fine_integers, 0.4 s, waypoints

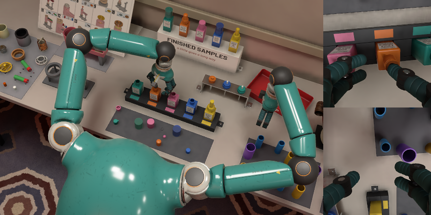R 454 -382 180, -1 1 -100, -100 6 1, 47, tips 0 -33 145, 12 31 147, -12 31 147. L 487 35 111, 2 7 -100, 17 98 8, 27, tips 0 22 144, 12 -22 147, -12 -22 146. Base. Camera -477 -301 1520, 52 18 -84, 35 -94 2
45440,-38242,17999,21515,-22891,-161,4690,0,-3252,14548,1151,3150,14667,-1152,3147,14664,48694,3519,11137,2622,31097,1165,2741,0,2248,14380,1152,-2213,14704,-1151,-2192,14630,0,0,0

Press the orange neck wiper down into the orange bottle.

45601,-38251,17886,21505,-22881,-183,4763,0,-3273,14549,1152,3211,14664,-1152,3206,14662,48724,3604,9106,2670,31219,1015,2861,0,2361,14609,1152,-2180,14703,-1152,-2204,14624,-5,-20,-2
